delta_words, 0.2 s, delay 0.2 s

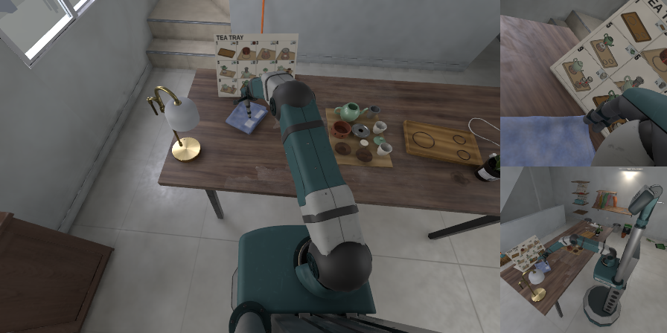R -17 750 770, 0 100 3, -24 -3 97, 96, tips 15 -12 123, 21 106 124, 4 106 125. Base. Head 0 60. Camera 848, 0 87 50, 100 0 0

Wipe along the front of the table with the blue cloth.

R right 1 down 10 away 16 tipaway 0t500500500i500500499m500500500 B500500500
